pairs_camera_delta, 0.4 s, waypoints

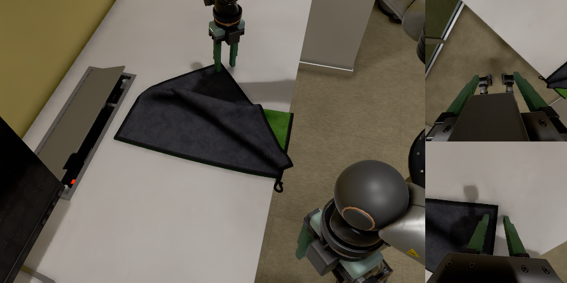R 33 -206 1137, -1 61 79, 89 -35 28, 33. L 153 190 591, 0 61 79, -50 -68 53, 80. Camera 798, 0 -61 -79

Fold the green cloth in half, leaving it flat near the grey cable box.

R: position x=+0 y=+6 z=+7 rotation rx=+0.0 ry=-0.1 rz=-0.1 grip=-1
